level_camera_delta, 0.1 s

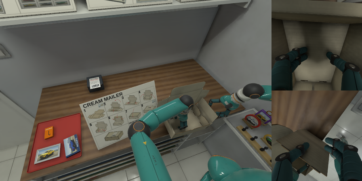R 485 650 403, -27 95 14, 72 30 -63, 41, tips 0 -29 144, 12 30 146, -12 28 146. L 287 745 370, 11 99 2, -27 1 96, 50, tips 0 35 145, 12 -33 146, -12 -33 147. Base. Camera 1605, 1 76 65, 100 -1 0

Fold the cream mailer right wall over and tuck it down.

R498499500507475500489t500506499i500493500m500494499 L499510500502500500503t500500500i500495503m500500500 B500500500
